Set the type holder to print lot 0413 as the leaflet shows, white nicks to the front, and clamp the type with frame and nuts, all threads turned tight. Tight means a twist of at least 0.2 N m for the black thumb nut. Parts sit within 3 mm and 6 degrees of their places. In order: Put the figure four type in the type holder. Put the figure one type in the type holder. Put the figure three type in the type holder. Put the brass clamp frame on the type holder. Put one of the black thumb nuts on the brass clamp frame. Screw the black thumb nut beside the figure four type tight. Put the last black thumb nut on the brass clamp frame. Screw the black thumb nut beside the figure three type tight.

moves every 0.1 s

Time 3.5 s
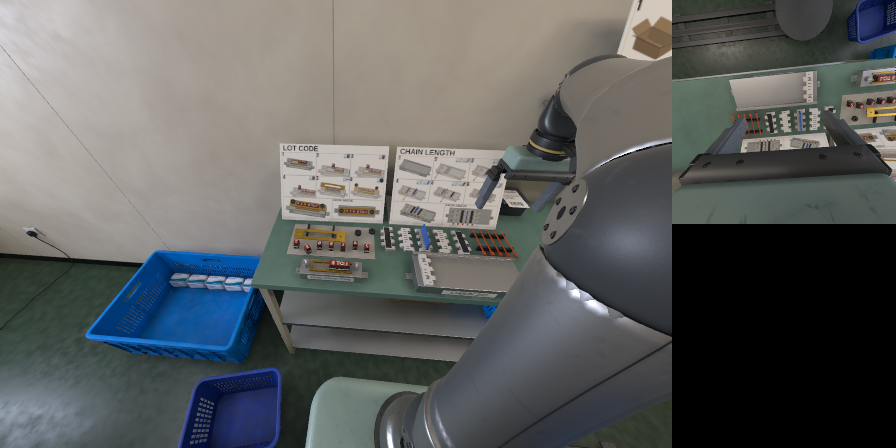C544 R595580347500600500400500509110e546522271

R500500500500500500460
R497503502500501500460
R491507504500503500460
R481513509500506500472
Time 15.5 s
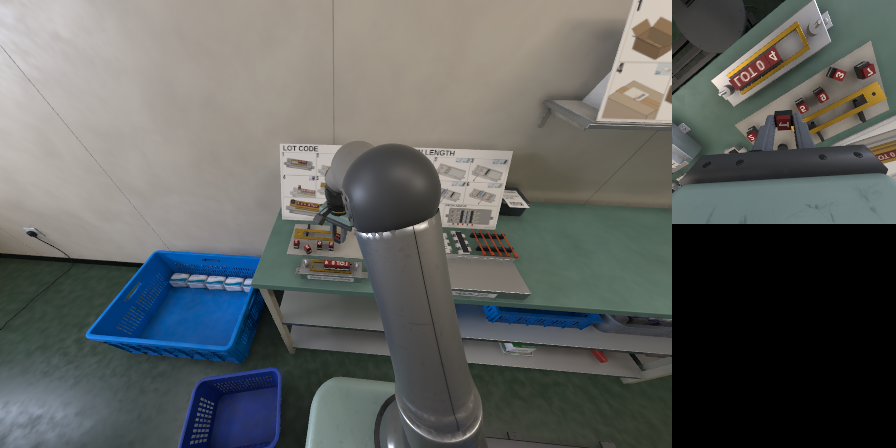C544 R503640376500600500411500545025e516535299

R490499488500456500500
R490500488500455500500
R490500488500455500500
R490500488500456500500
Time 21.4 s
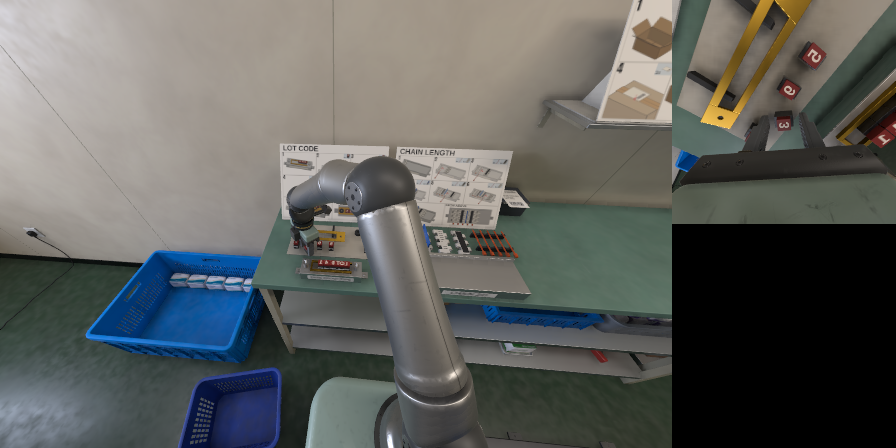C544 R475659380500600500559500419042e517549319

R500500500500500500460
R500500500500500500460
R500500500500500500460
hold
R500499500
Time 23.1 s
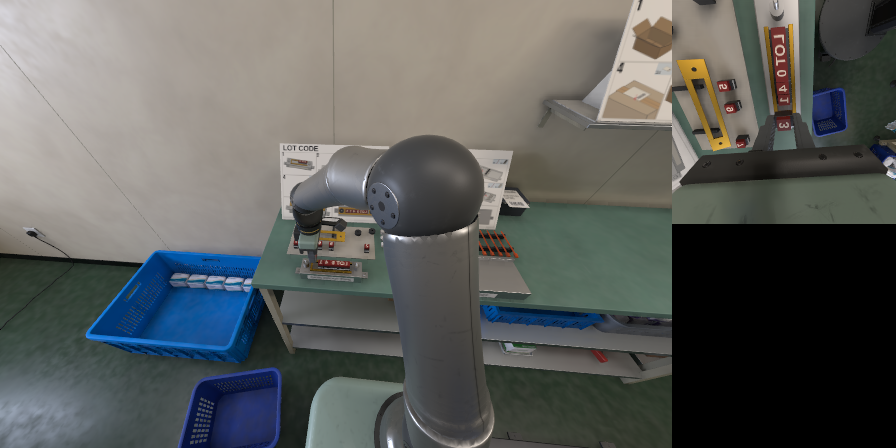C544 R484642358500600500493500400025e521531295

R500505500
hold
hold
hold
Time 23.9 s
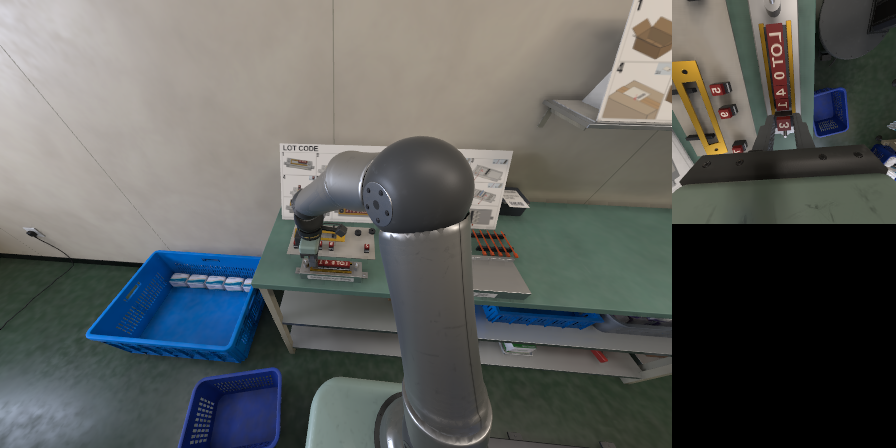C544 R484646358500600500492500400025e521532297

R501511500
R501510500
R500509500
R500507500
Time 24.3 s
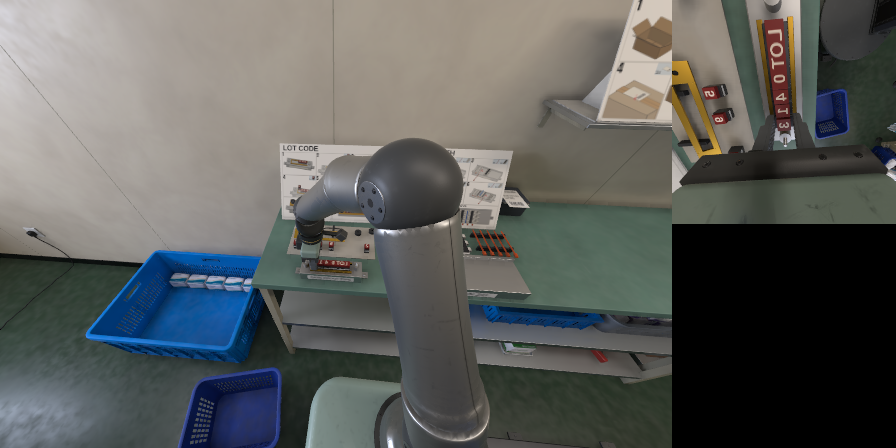C544 R484651358500600500493500400025e520534299

hold
hold
R500501500500500500510
R500501500500500500507
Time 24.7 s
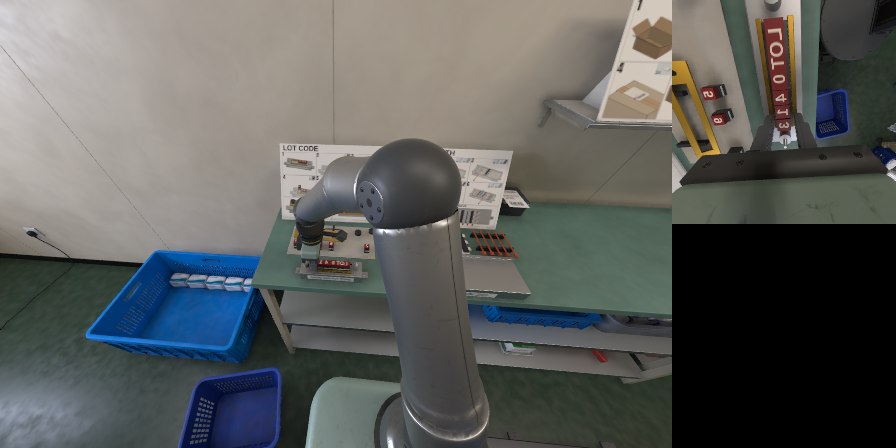C544 R484651358500600500493500400029e520534299

hold
hold
R500498500
R500493500
R500487502
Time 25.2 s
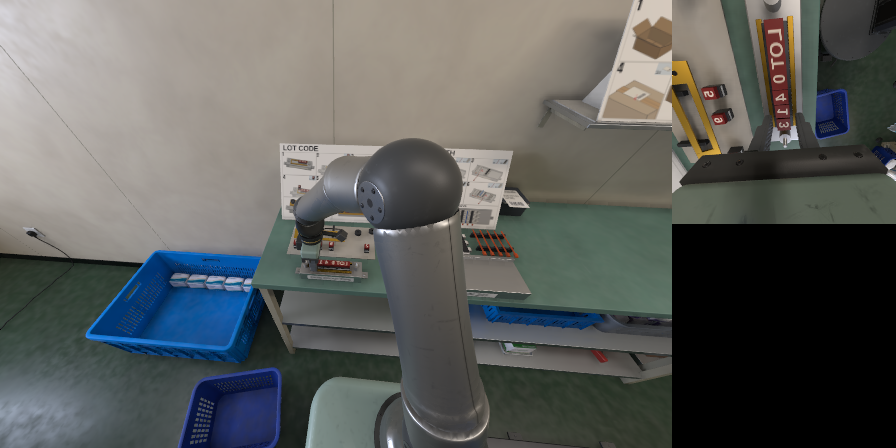C544 R484650358500600500493500400032e520534299

R500478509502500500500
R501473519504501500500
R501482534508501499500
R501495547513501499500
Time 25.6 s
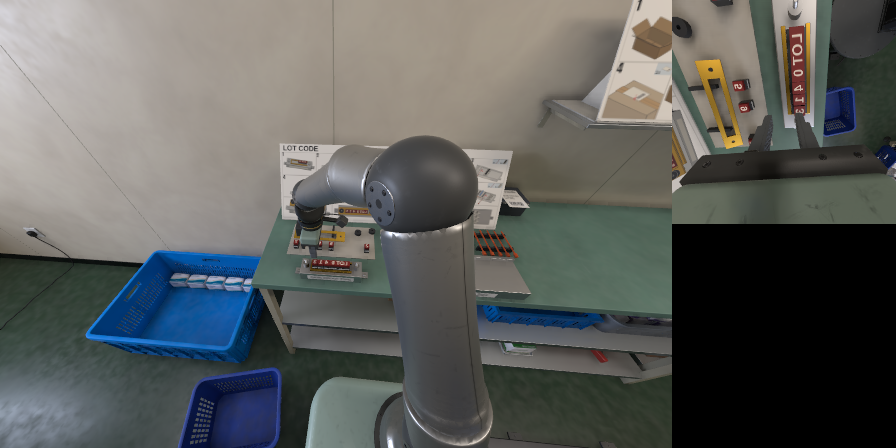C544 R484641367500600507492507401032e521532298

R501502552516501498500
R502504551517501498500
R502511548516501499500
R501516542514500499500
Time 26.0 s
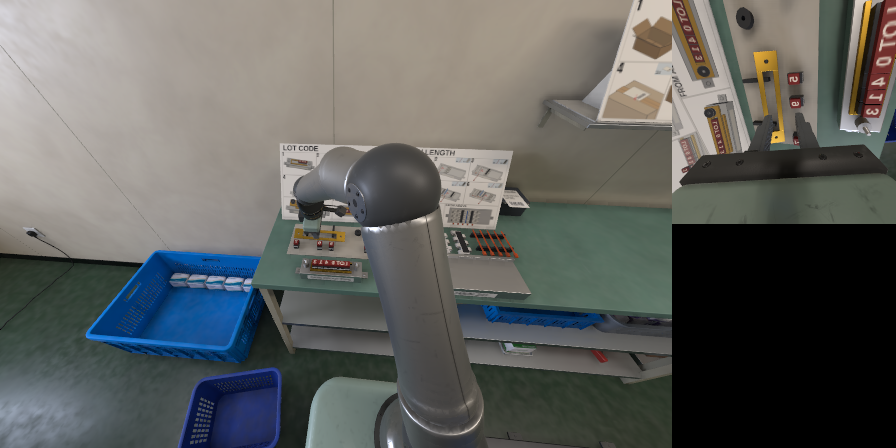C544 R485643389503595530491530405032e516537304

R501520530510500499500
R501521518507500499500
R502516510
R501510505502500500500
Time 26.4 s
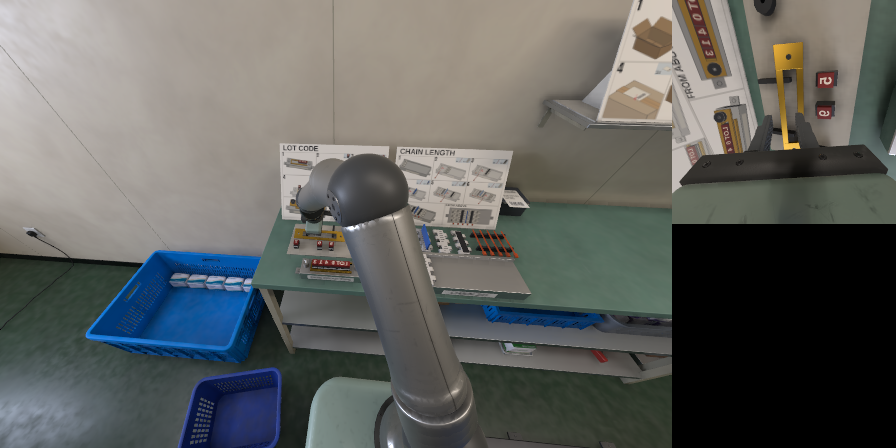C544 R485651398504592540492540409032e511543309

R501505503
hold
hold
hold
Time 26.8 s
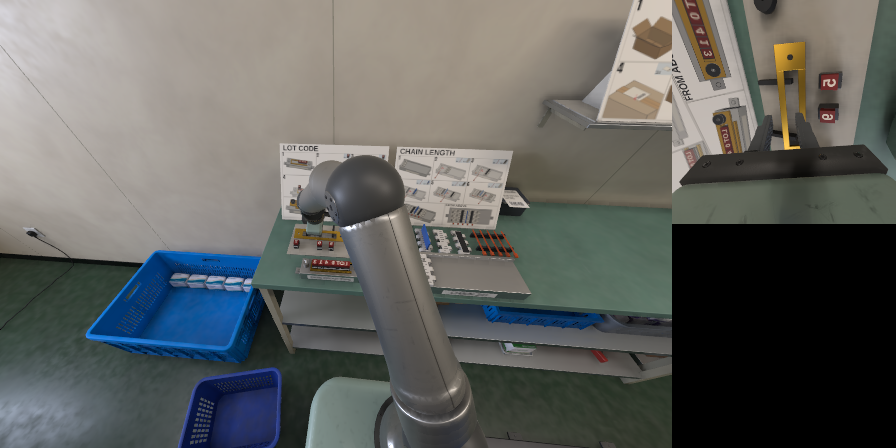C544 R485653399504591541492541409032e510543309

R499500500500500500487
hold
R500500500
hold
R500502501
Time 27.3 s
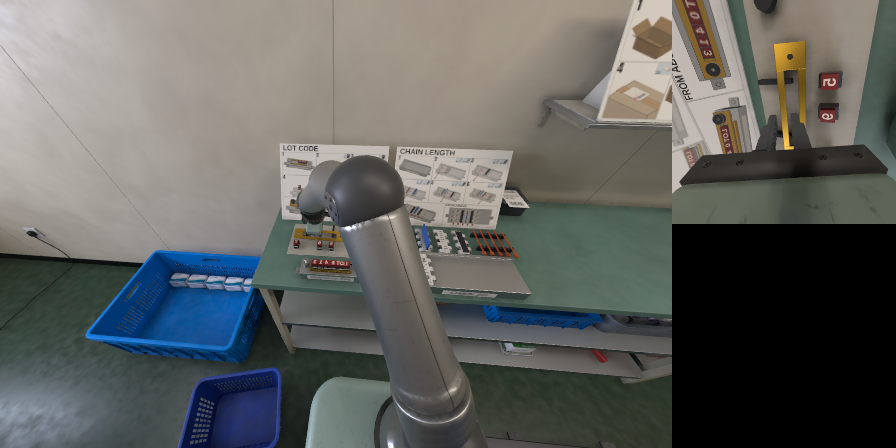C544 R485653399504591541492541409019e510544309

R500505502
R501509504
R501511505
R500511505
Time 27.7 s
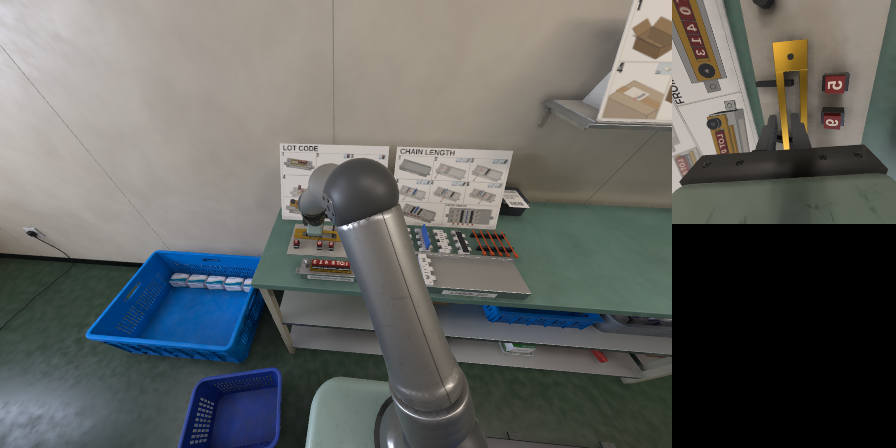C544 R485657401504591540492541409019e510546312

R500509504
R500505502
hold
R500500500
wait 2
R500500500500500500481
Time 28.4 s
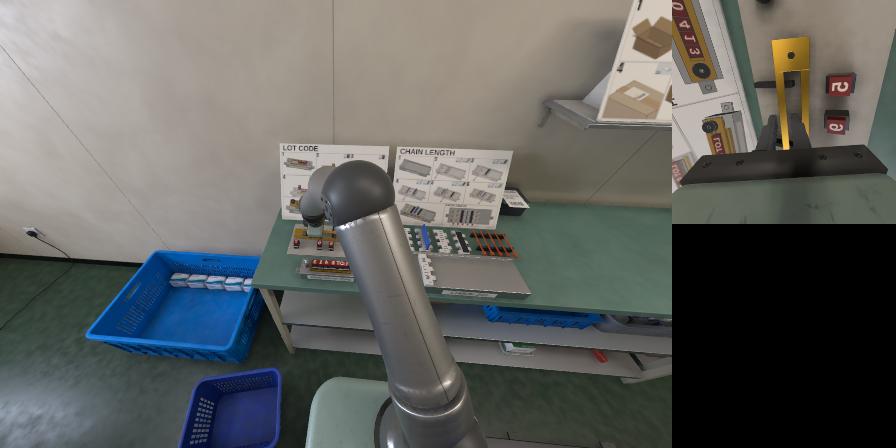C544 R485659402504591541492541409019e509547313

hold
hold
hold
R500500500498500500500
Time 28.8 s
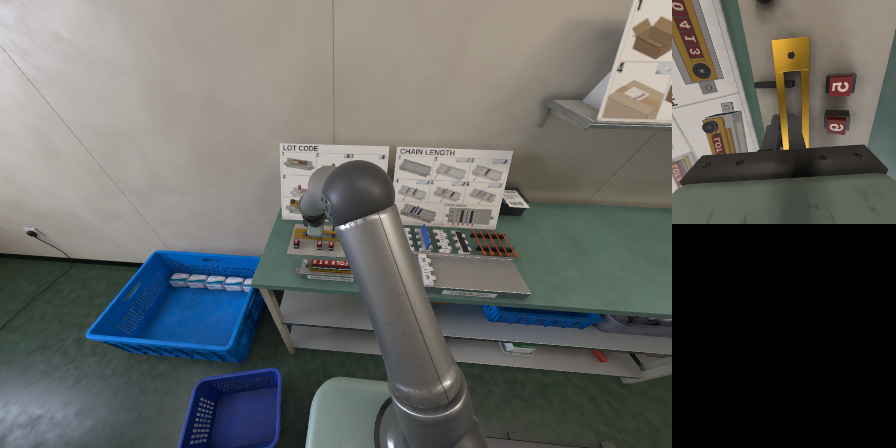C544 R485659402504591540491540409010e509547313

R500500499493500501500
R500499500488500501500
R501498500485500501500
R500498501484500502500
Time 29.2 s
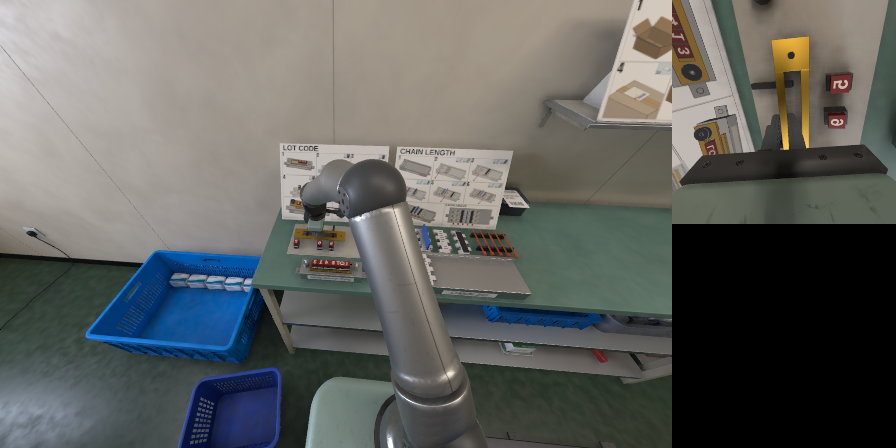C544 R485658401503597522491522403010e515550319

R500498502483500503500
R500498504485500502500
R501498506488500501500
R501499507492500501500
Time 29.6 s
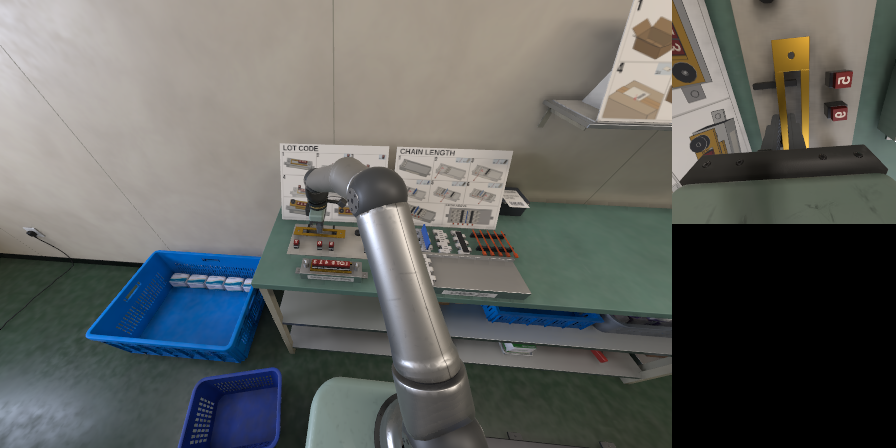C544 R486658403500600502491502400010e519558328

R501500509
R500501507
R501502505
R501503504
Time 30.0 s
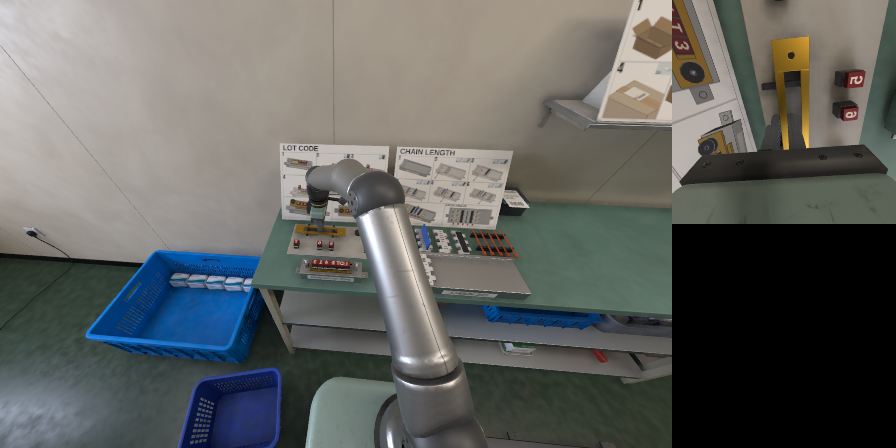C544 R486659406500600500491500400010e519562331

R500502502
R500501500
hold
hold
R500501499500500500510
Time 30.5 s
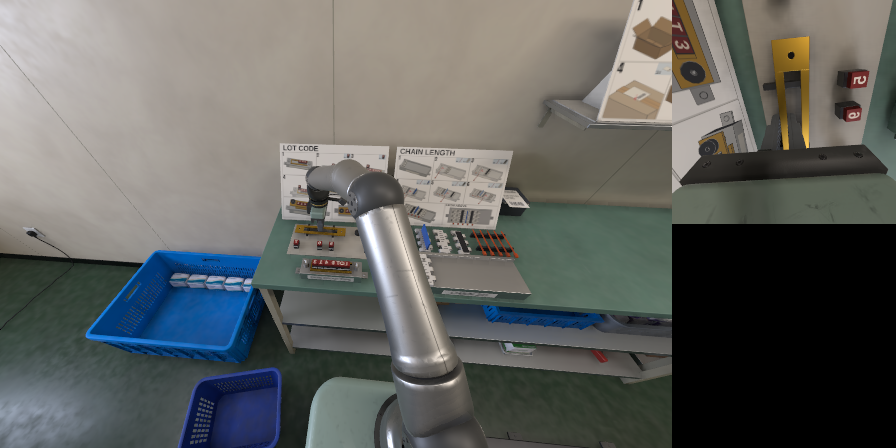C544 R486659407500600500491500400010e519563331

R500501500500500500509
R500501500
hold
R500498500
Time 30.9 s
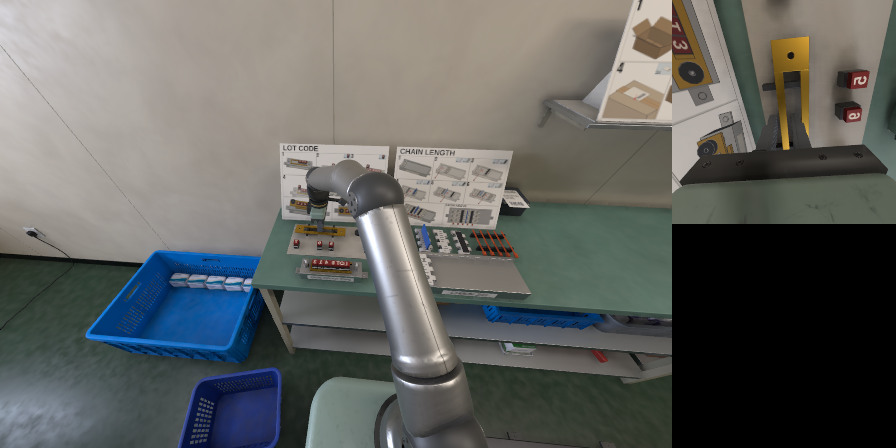C544 R486659406500600500491500400019e519563331

R500493500
R500490498
R500490494
R499494492
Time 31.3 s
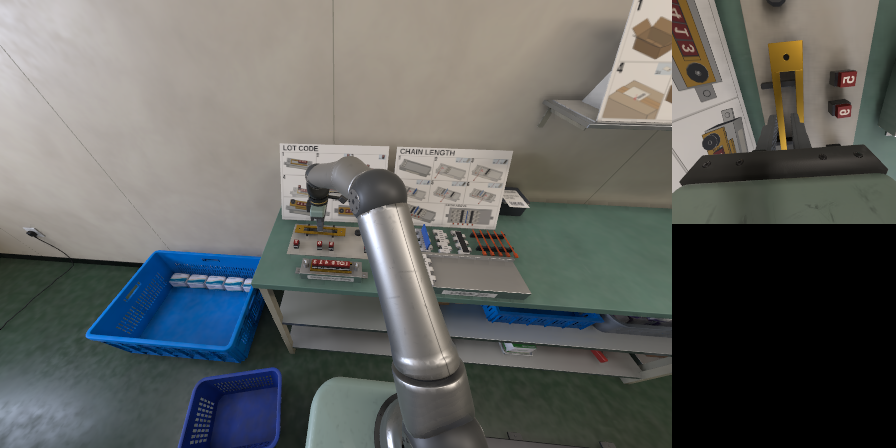C544 R486656405500600500491500400019e519560330

R499497492
R499499494
hold
hold
hold
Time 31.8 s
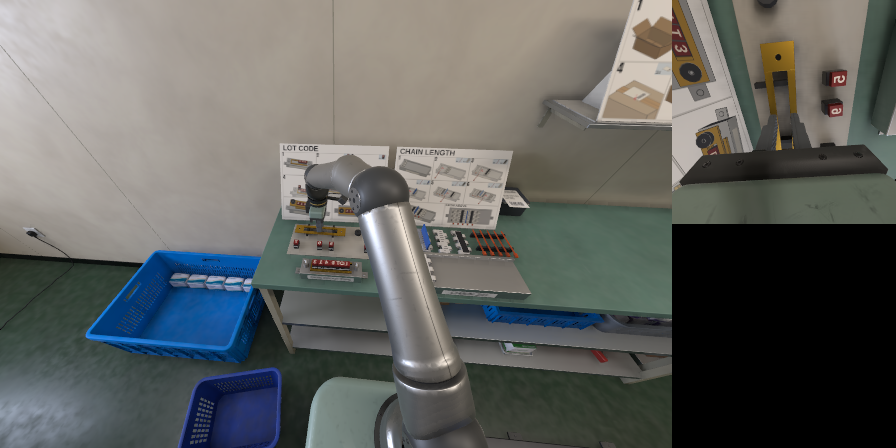C544 R486655403500600500491500400019e519558328

R500501500500500500534
hold
hold
hold
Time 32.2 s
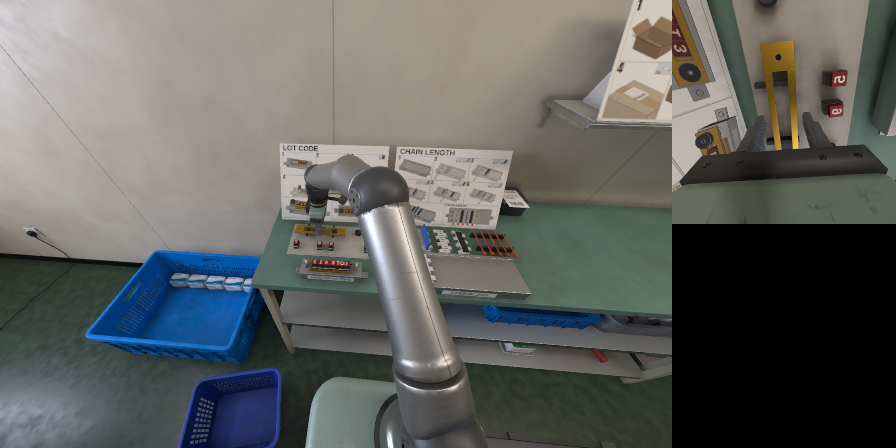C544 R485655403500600500491500400053e519558328

R500502500
R500507500e496503501
R501510500e496504502
R500509500
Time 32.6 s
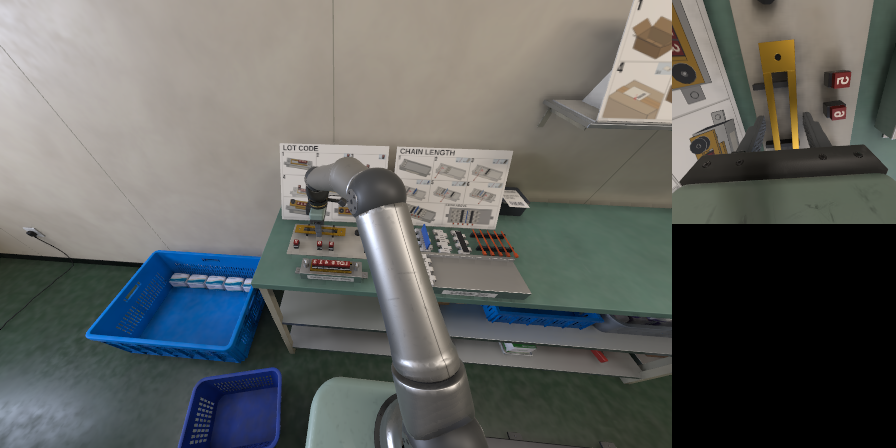C544 R486658403500600500491500400053e519559329

R501506500
hold
hold
hold
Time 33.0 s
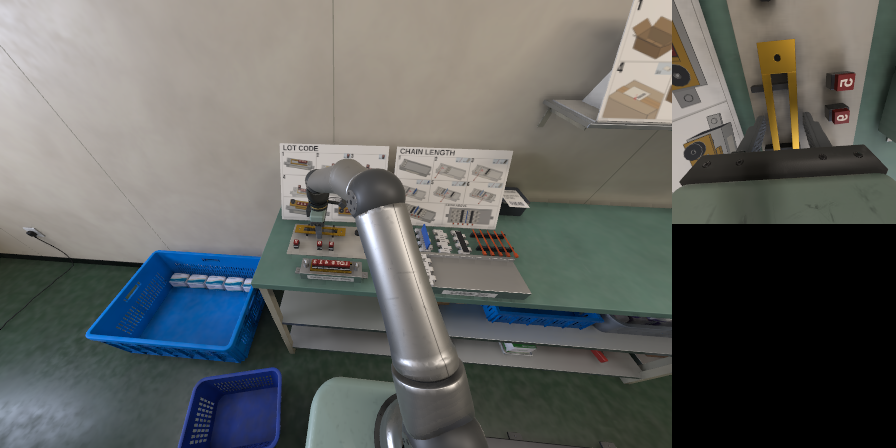C544 R486659403500600500491500400053e518560329

R499499501500500500460
R499500500500500500460
R500500500500500500461
hold
R500497500
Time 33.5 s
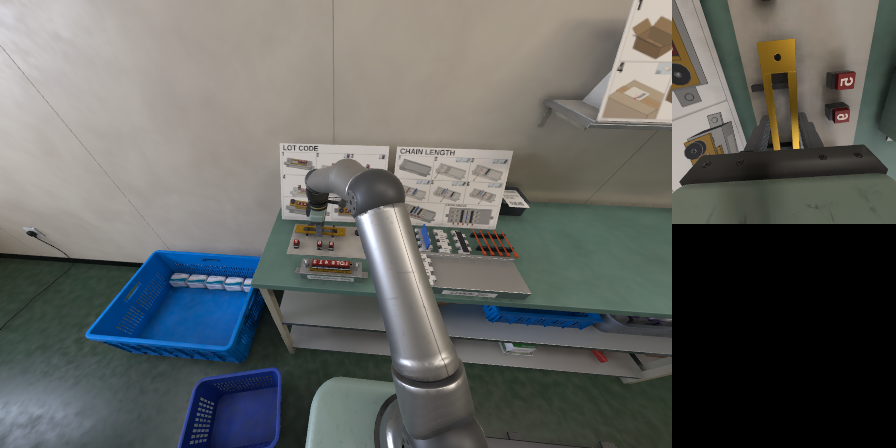C544 R486659403500600500491500400040e518560329

R500491500
R500479499
R501466498
R503463489
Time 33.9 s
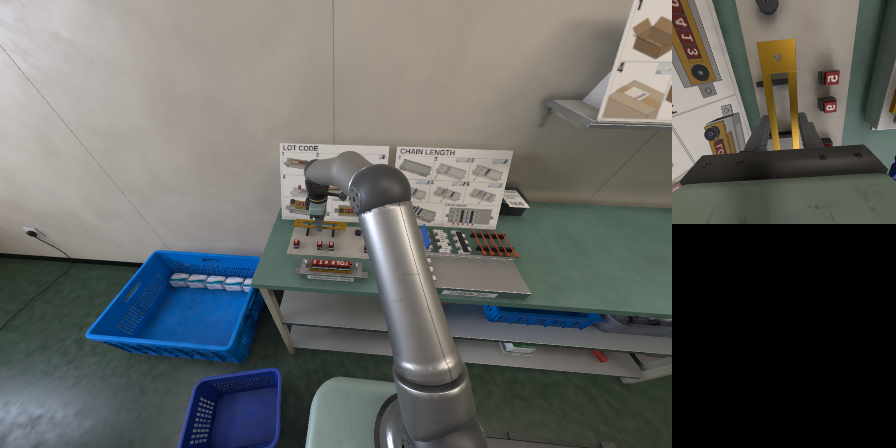C544 R486649402500600501491501400040e519556326

R506469474
R509481461
R511492455499499500500
R512498452
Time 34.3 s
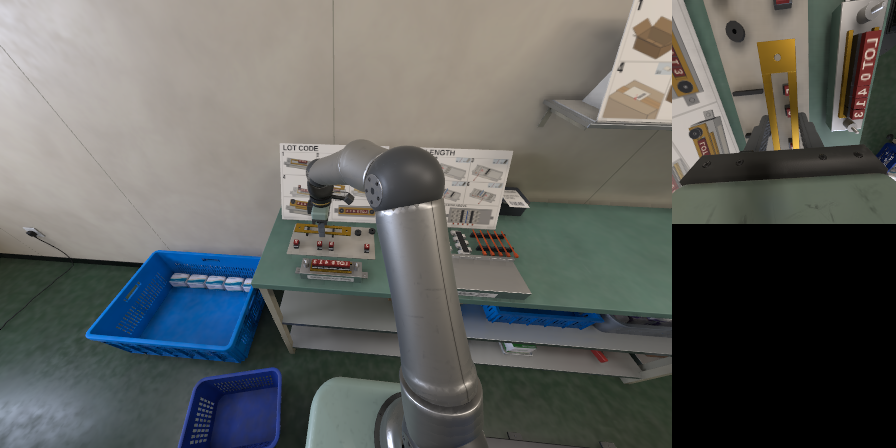C544 R490642385500600500492500400040e524543314

R512499452
R512499453500499500500
R511499456
R509500461
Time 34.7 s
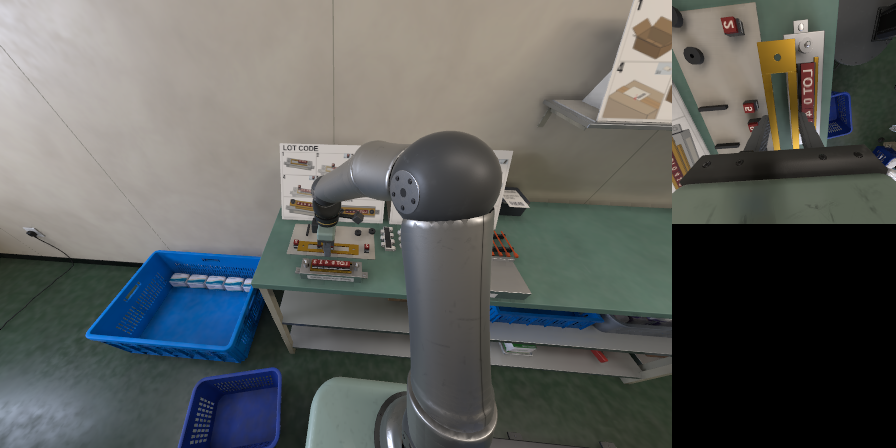C544 R495642365500600501492501400040e528532300

R507502469
R505504479
R503506490
R501505497
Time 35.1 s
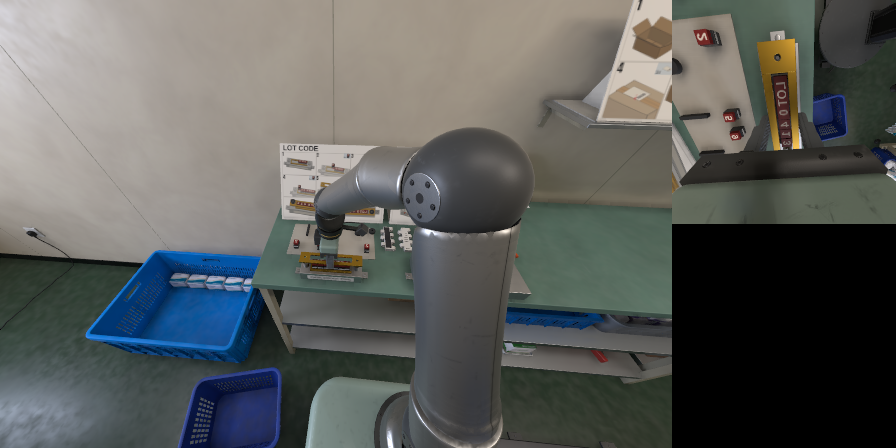C544 R497644357500600500492500400040e530529294

R500503500
hold
hold
hold
R500501500
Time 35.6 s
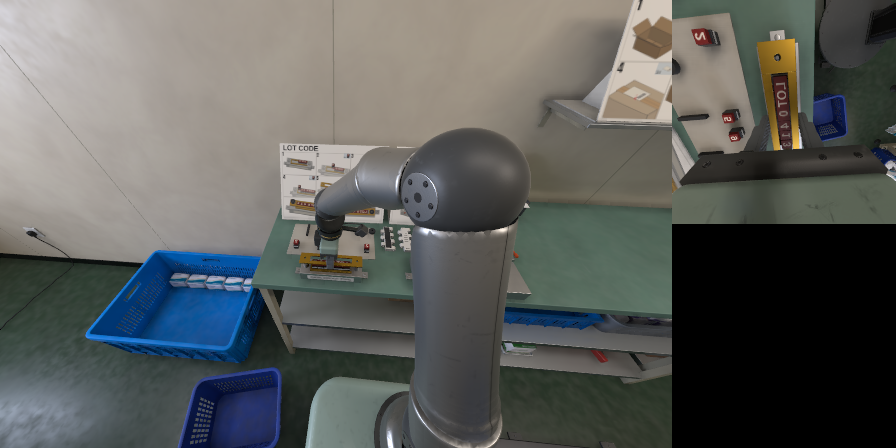C544 R497645357500600500492500400040e529529294

R500503501
R500507500
R500510500
R500510500
